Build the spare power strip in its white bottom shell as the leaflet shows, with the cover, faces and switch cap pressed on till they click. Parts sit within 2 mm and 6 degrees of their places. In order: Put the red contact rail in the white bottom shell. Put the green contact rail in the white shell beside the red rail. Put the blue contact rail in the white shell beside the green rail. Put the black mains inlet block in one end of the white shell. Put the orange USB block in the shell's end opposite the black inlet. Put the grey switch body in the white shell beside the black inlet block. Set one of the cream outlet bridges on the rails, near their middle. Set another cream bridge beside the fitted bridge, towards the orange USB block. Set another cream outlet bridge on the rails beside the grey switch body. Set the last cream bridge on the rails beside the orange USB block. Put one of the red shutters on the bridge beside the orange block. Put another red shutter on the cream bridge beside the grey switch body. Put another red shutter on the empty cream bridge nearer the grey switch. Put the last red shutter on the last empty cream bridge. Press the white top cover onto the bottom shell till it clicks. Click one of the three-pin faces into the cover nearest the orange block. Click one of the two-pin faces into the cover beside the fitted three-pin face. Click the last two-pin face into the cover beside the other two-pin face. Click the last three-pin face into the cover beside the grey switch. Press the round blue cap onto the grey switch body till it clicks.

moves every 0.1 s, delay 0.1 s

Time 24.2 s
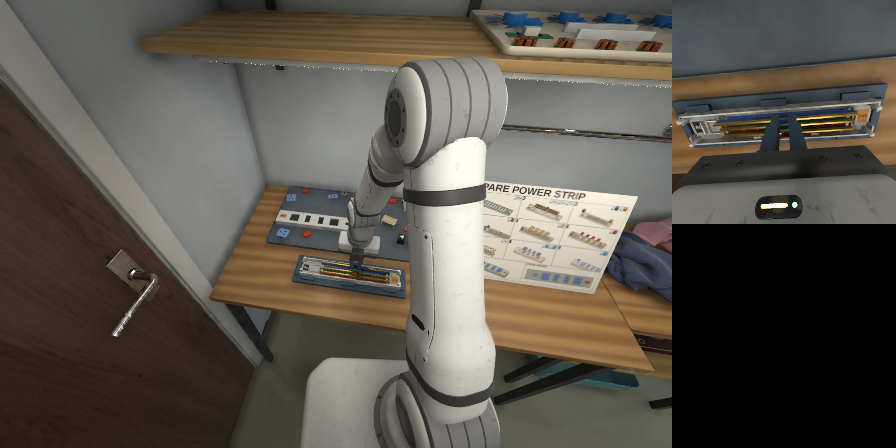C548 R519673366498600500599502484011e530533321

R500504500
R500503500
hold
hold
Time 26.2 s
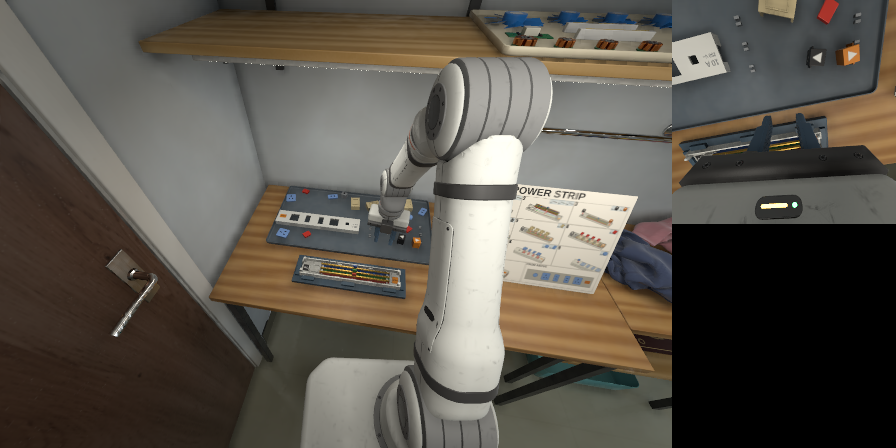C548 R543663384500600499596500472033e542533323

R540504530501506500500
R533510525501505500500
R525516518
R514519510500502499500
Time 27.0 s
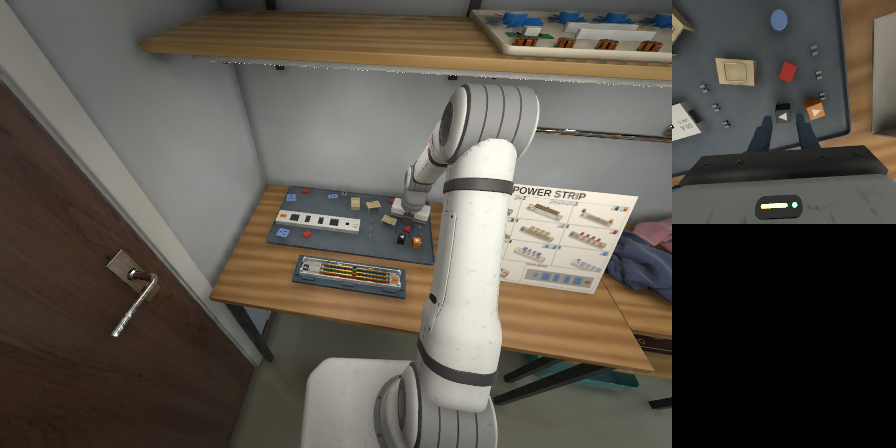C548 R561672397500600500593500463033e552544336

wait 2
R500507500
R499514501500501500500
R499515501
R500511500
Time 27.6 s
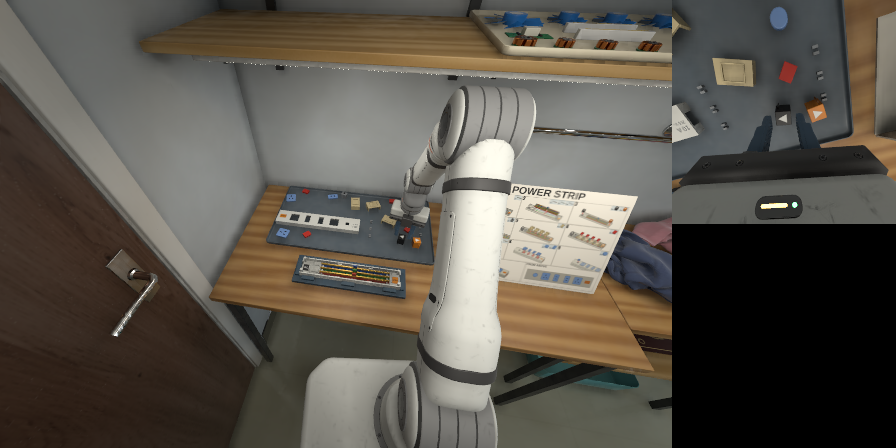C548 R561674398500600500593500463033e552545337

hold
R500502499
hold
R500500500500500500466
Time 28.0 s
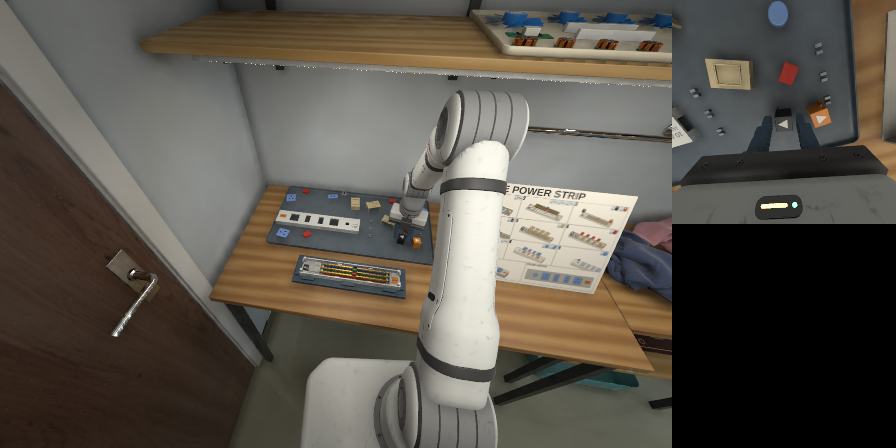C548 R561677398500600500593500462033e552547339

hold
hold
hold
hold
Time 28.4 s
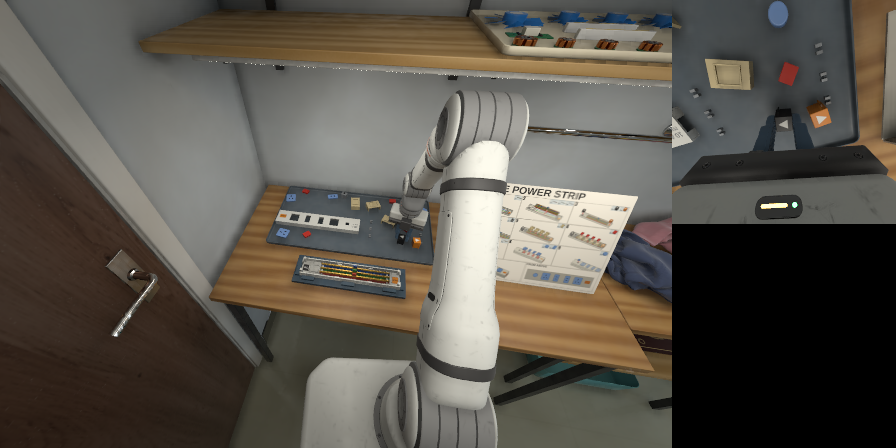C548 R561677398500600500593500462022e552547339

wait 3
R500492500
R500483500
R499471499
R495464498
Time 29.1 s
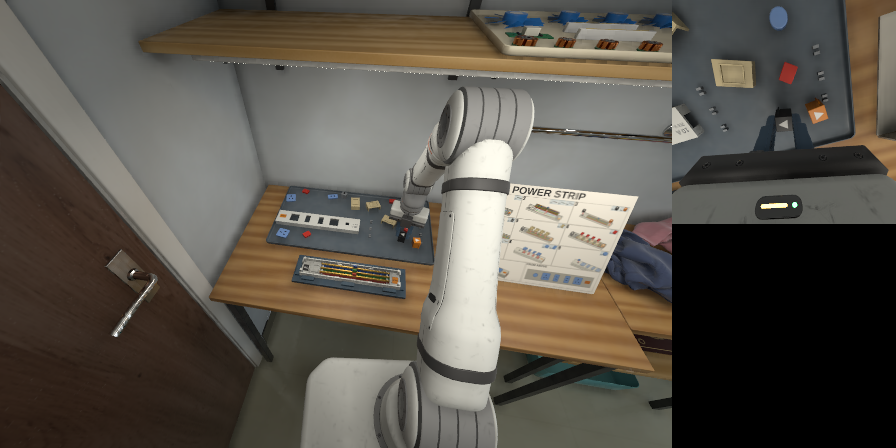C548 R561673398500600500593500462022e552545337

R484464494500499500500
R471471489500497500500
R458483485500496500500
R450492483500496501500
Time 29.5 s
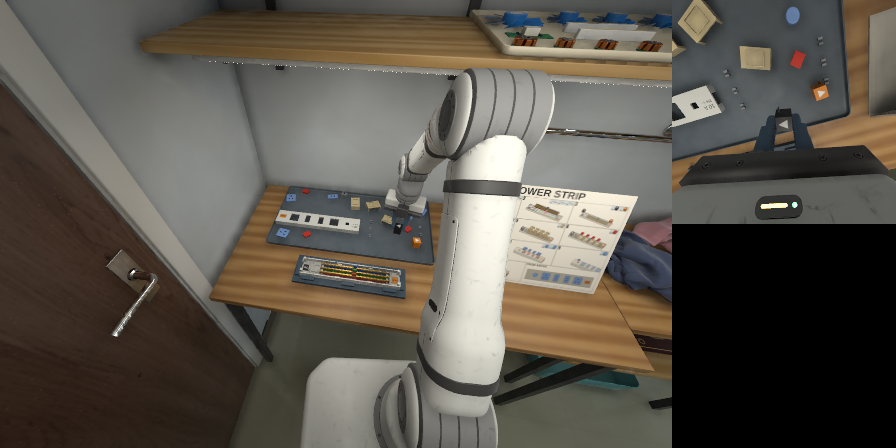C548 R553660395501600500594499465022e548537329

R446497481500496501500
R445499481500496501500
R445500481500496500500
R446500481499496500500
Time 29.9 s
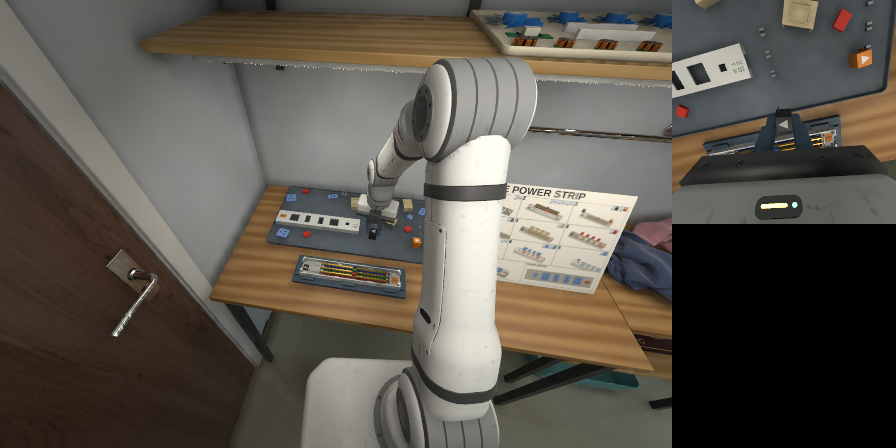C548 R527659386501600501596500471022e535532322

R446500481499495501500
R446500480500495501500
R446500481500496501500
R446499481500496500500
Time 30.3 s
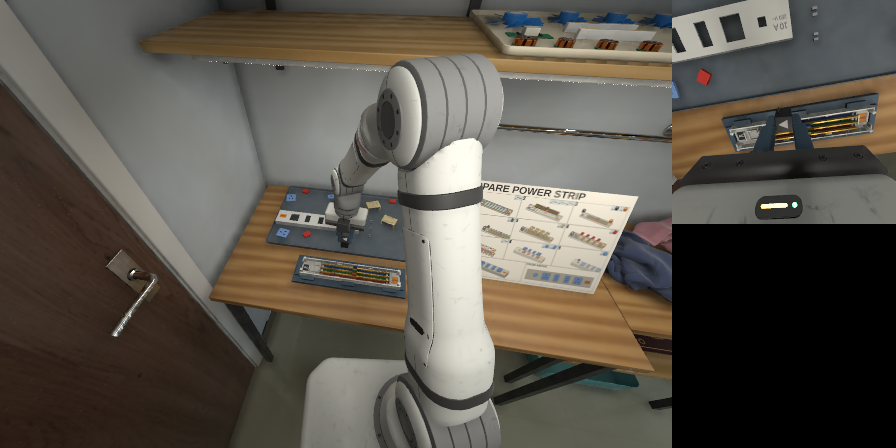C548 R508659379501600501597500477022e528532319

R446500481500496500500
R447503482500496501500
R456510485499496501500
R467517489499497501500
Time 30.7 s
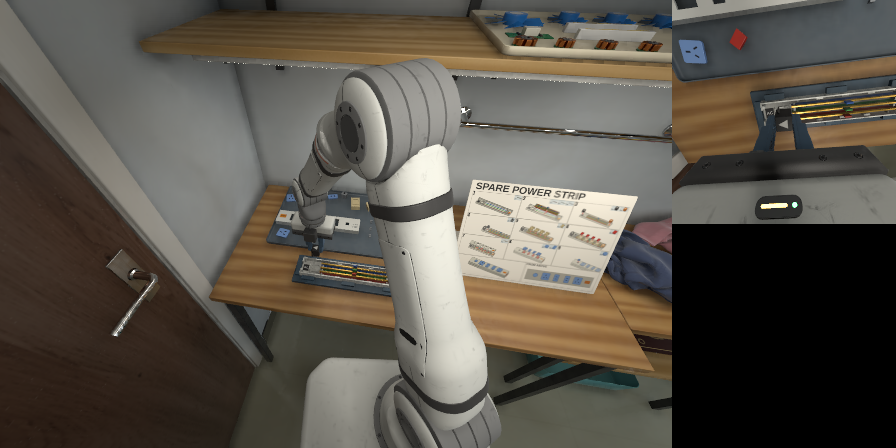C548 R486659371501600501598500482022e517532316

R481520494
R492517497
R499510499
R500503500
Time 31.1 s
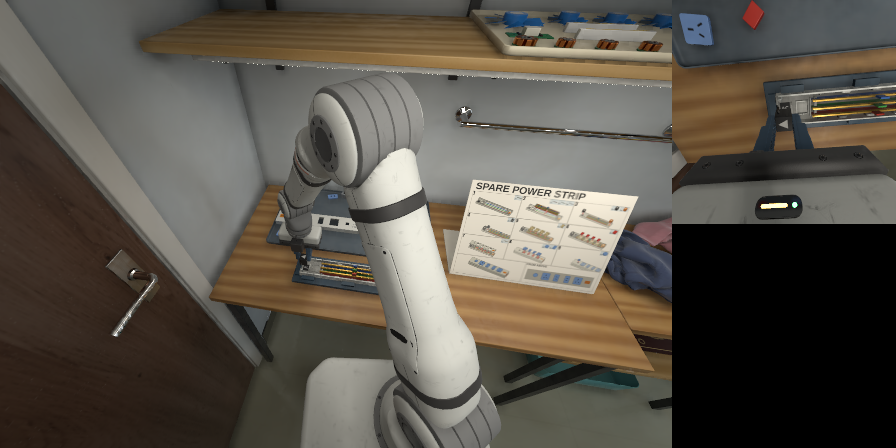C548 R479667369500600500599500484022e511536318

hold
hold
R501503500505499499500
R502506500510499497500
R501508499511500497500
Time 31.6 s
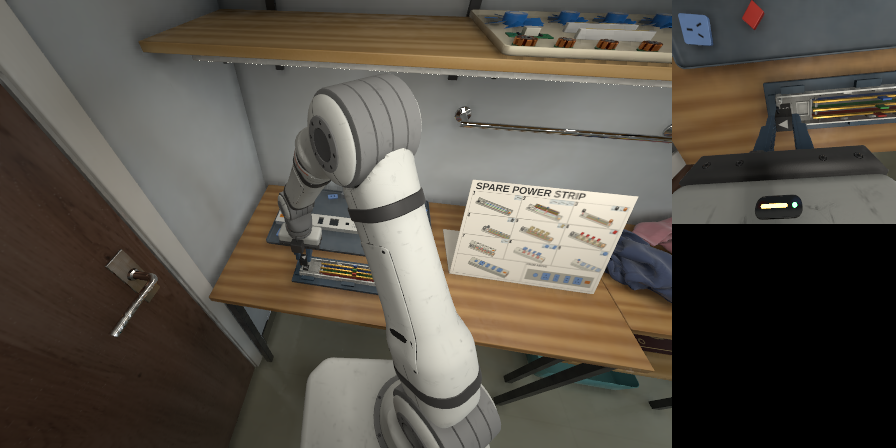C548 R479668369500600502599500484022e510536318

R500507499508500499500
R499504498504500500500
R500501497
R500501499497500500500
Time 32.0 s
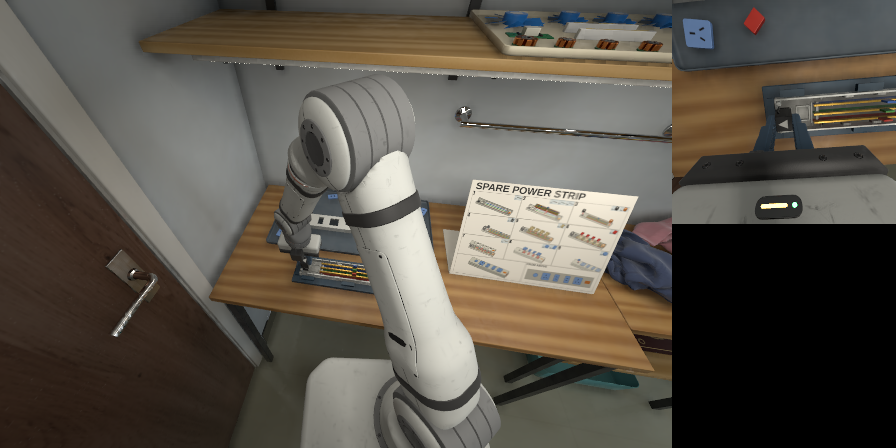C548 R479670368503599513599500485022e508536316

R500502501493500501500
R500503503490500502500
R499503502491500502500
R499504501494500501500
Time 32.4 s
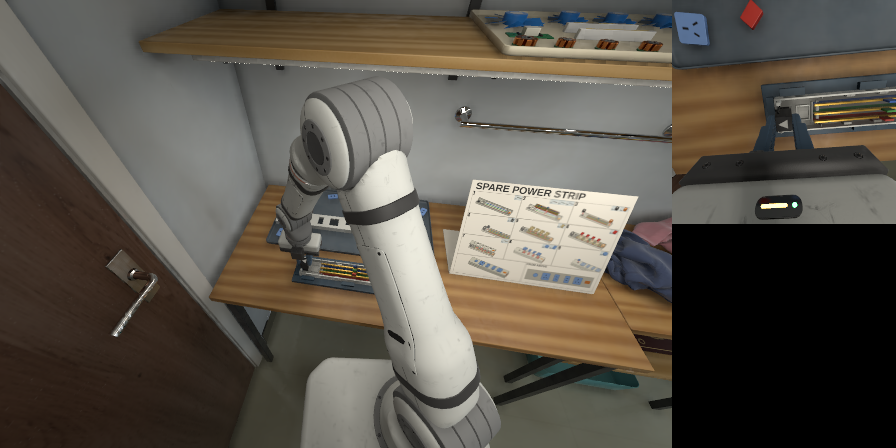C548 R479671369501600504599500485022e509538320

R499505501
R500506500
R501505500
R501503500
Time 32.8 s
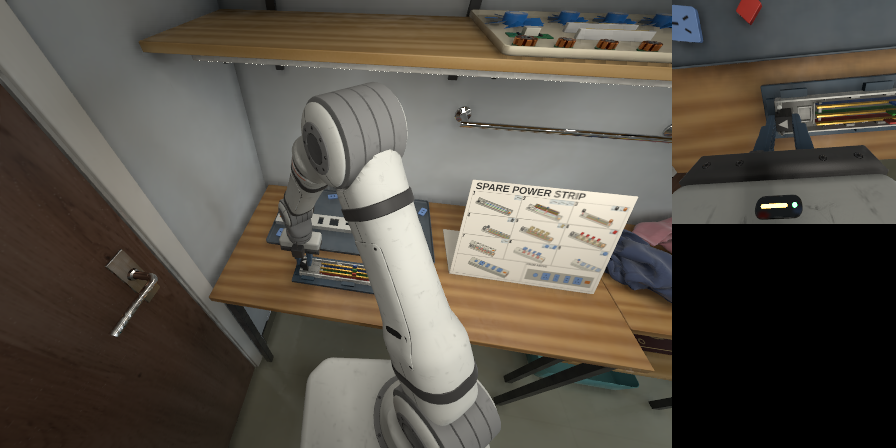C548 R479673369501600500599499485022e508540322

hold
hold
R500501500500500500510
R500501500500500500508
hold
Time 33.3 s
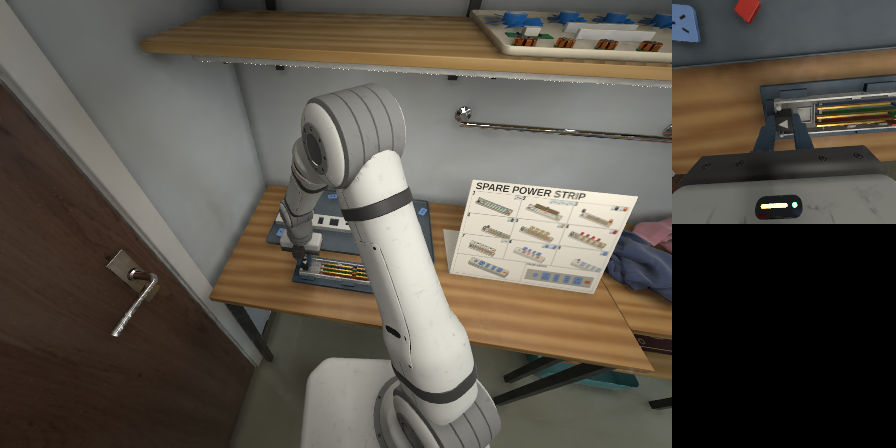C548 R479674369500600500599500485022e508540322

hold
R500495499
R500487500
R506480501
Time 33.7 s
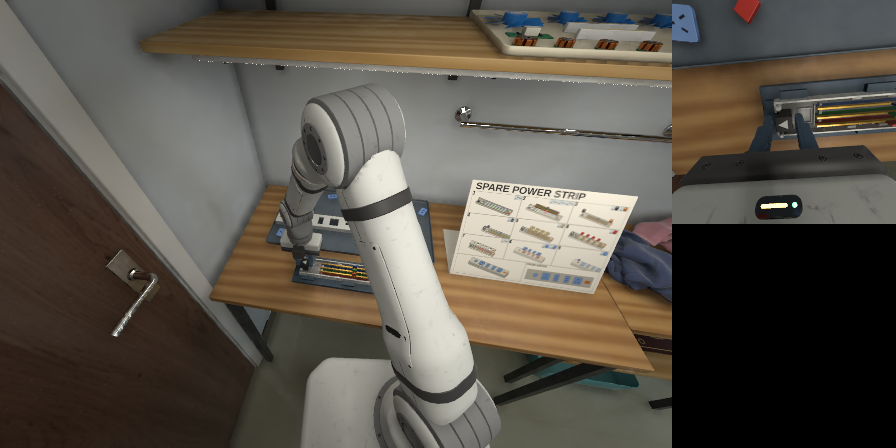C548 R479673369501600500599499485030e509539321

R516475504
R530478507500499500503
R543486512
R552494514500499500500
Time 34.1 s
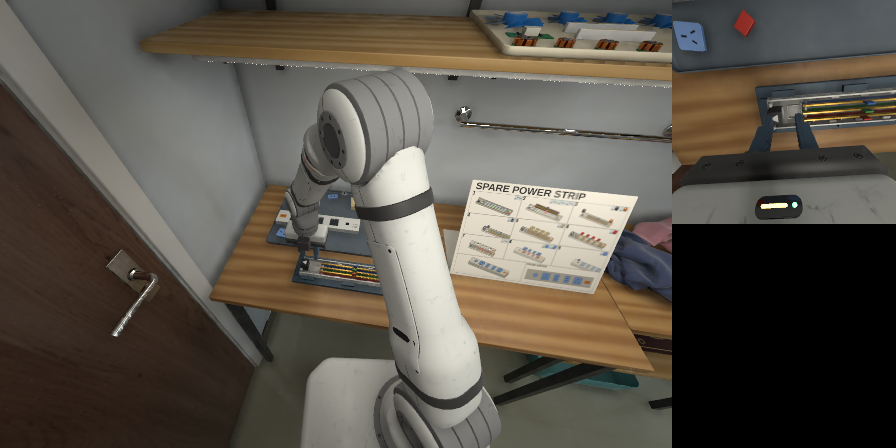C548 R485665370500600500599500485030e514535318

R556499515500498500500
R557500514
R556500515
R556500515500498499500
